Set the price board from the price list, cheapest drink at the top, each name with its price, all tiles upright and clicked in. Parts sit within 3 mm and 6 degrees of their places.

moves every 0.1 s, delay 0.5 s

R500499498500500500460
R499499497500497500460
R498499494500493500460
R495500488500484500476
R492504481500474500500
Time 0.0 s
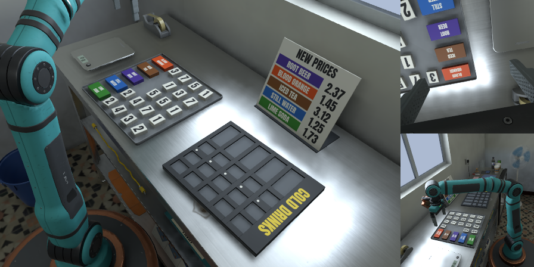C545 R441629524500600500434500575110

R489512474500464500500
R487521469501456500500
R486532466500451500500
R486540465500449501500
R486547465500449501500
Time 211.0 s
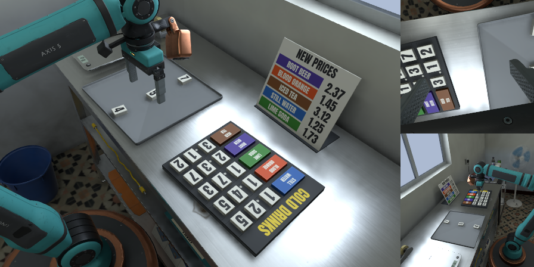C545 R471631419500600500433500574110

hold
hold
hold
hold
hold
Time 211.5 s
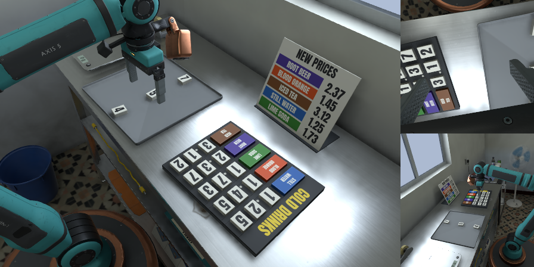C545 R471631419500600500433500574110

done
